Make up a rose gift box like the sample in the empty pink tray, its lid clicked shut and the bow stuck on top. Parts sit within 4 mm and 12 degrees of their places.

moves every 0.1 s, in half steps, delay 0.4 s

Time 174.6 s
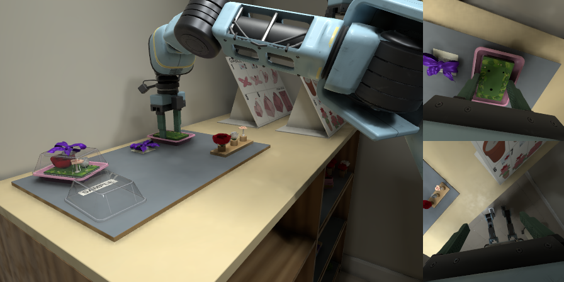C516 R593493456500600500590500543110e666456475 L467558464500600500553500585063e498485395

hold
L500488500
L505476497502500499473
L531468486
L566468474500500500500
L594470462
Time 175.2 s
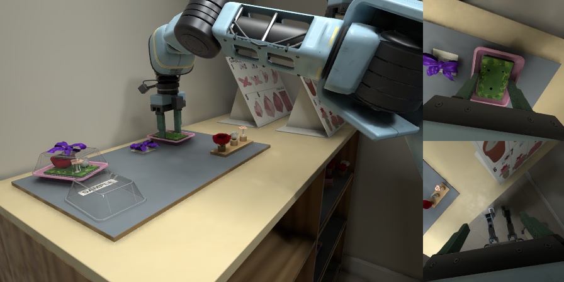C516 R593493456500600500590500543110e666456475 L467558464500600500553500585063e498485395

L612472454
L620476451
L622480450
L615486454
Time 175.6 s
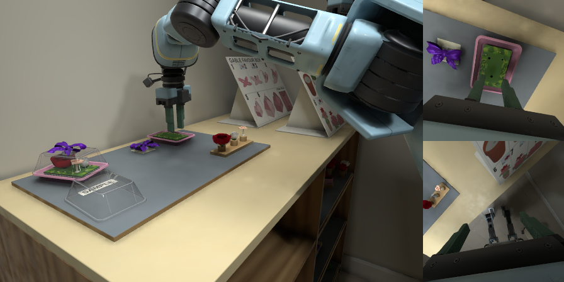C516 R593493456500600500590500543110e666456475 L477552460500600501553499585036e496475386

L603490459e506476478
L575498470
L545504481
L521506492
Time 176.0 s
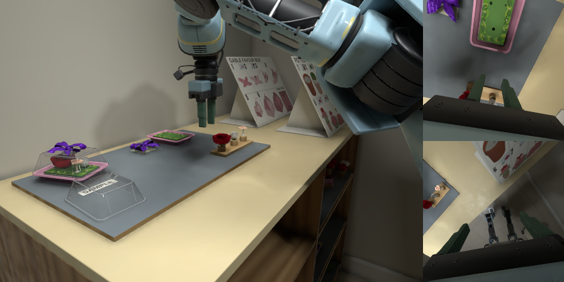C516 R593493456500600500590500543110e666456475 L502547450500600501553499585036e498466376

L506502499
hold
hold
hold
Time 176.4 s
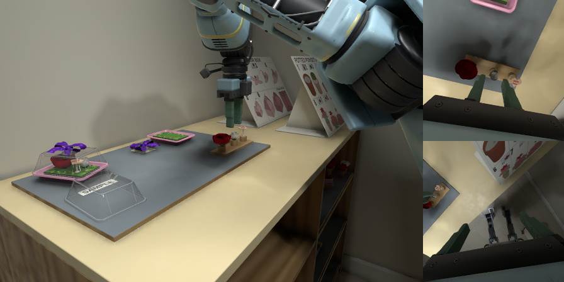C516 R593493456500600500590500543110e666456475 L516547444500600501553499585036e498464374

L495512503498508501500
L490524506498512501500
L491532505498508501500
L497532502
L500524500
